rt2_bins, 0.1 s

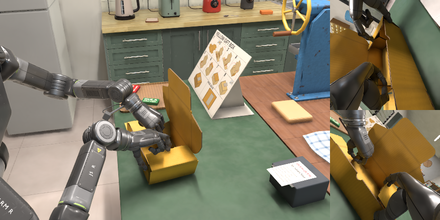R 481 -39 82, 39 -1 -92, 85 40 35, 77, tips 15 0 124, 24 92 126, 6 92 125, -10 40 66, -21 39 60. L 527 138 29, 41 12 -91, -42 91 -7, 0, tips 14 -35 107, 20 -48 107, 6 -46 60, -10 -43 56, -22 -42 51. Base. Camera 331 -808 688, 20 85 -49, 97 -25 -3

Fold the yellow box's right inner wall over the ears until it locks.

0 129 128 125 121 140 128 61 129 129 128 128 128 128 128 128 128 128 128 128 128 128 128 128 128 128 128 128 128 255 128 128 128 128 128 128 128 128 128 128 128 128 128 128 128 128 128 128
